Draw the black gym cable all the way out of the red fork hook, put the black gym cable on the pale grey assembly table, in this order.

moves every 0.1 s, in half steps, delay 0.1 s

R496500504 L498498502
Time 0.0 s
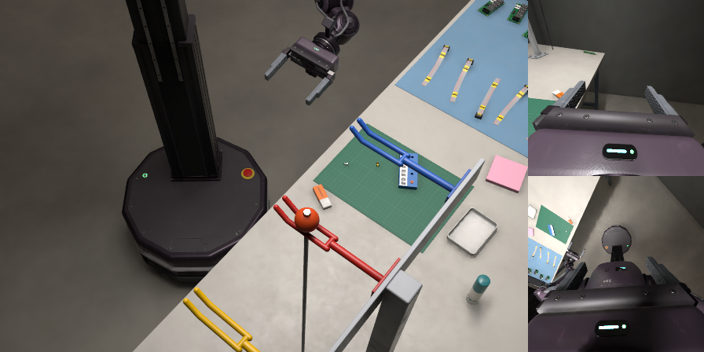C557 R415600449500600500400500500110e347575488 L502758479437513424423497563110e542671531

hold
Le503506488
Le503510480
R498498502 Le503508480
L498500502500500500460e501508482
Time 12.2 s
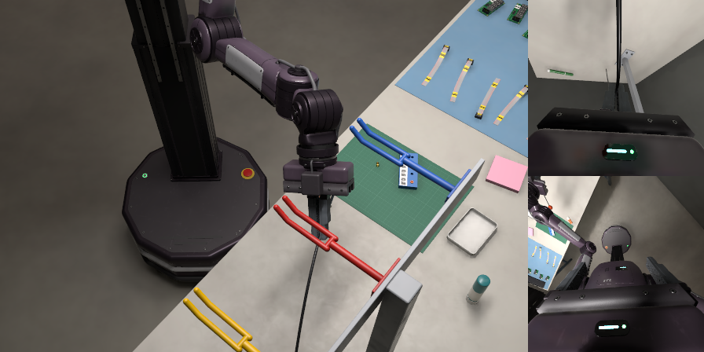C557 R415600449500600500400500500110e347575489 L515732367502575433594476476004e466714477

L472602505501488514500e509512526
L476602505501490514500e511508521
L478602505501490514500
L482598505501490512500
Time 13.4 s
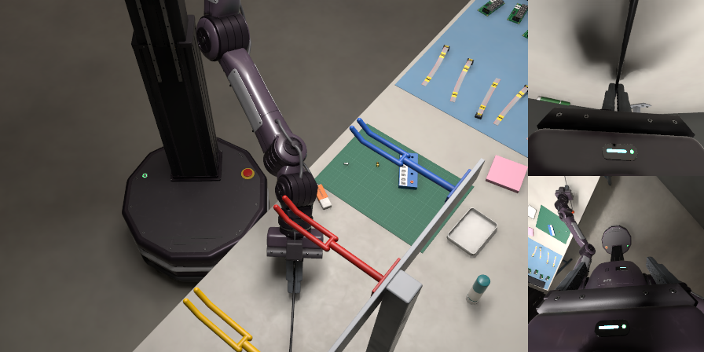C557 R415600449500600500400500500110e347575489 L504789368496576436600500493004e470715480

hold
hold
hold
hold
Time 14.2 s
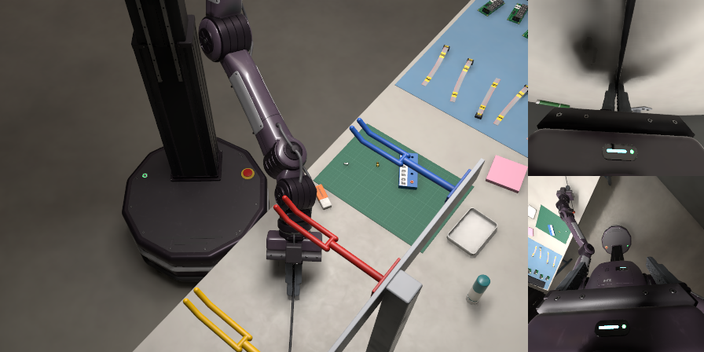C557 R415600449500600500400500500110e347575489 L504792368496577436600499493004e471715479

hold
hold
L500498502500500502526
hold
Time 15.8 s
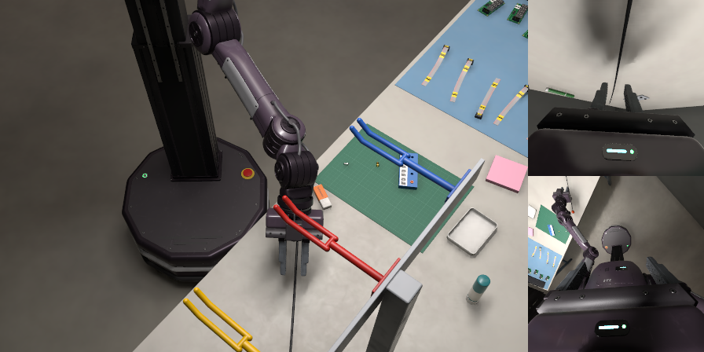C557 R415600449500600500400500500110e347575489 L504776374496576436600500493030e465717488

L494426538e504508536
L497444530e505504524
L495464518e509502514
L498482508e510502506
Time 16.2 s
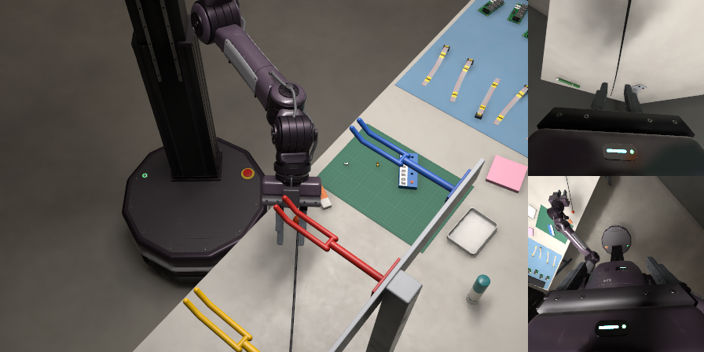C557 R415600449500600500400500500110e347575488 L503760382496577436600500494030e465719497

L500494504
hold
hold
hold
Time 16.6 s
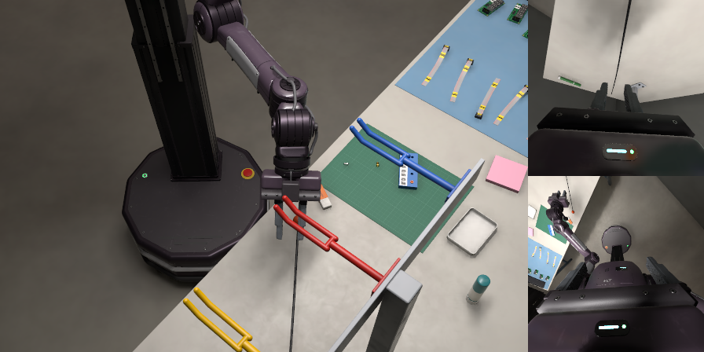C557 R415600448500600500400500500110e347575488 L502758382496577436600500493030e466720498

hold
hold
hold
hold
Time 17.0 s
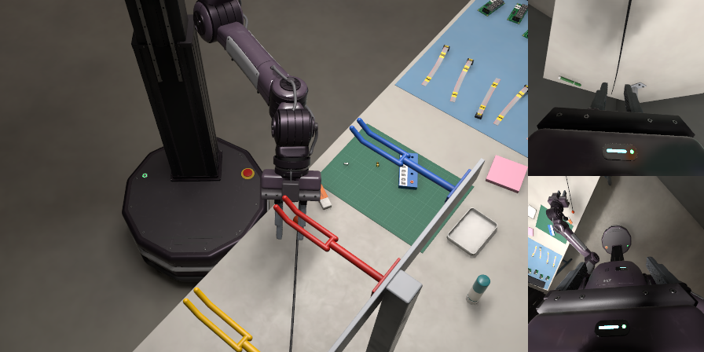C557 R415600449500600500400500500110e347575489 L502758383496577436600500493030e466720498

hold
hold
hold
hold
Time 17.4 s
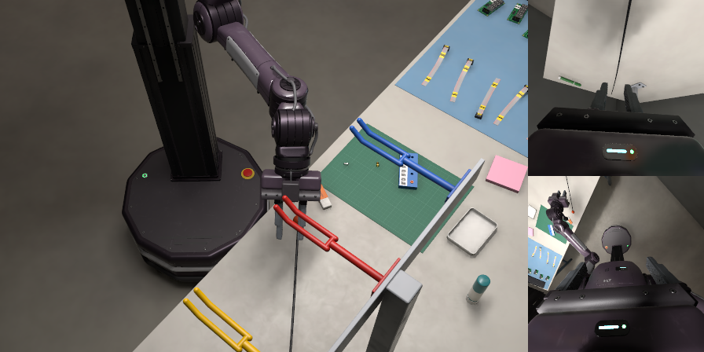C557 R415600449500600500400500500110e347575489 L502758382496577436600500493030e466720498

done
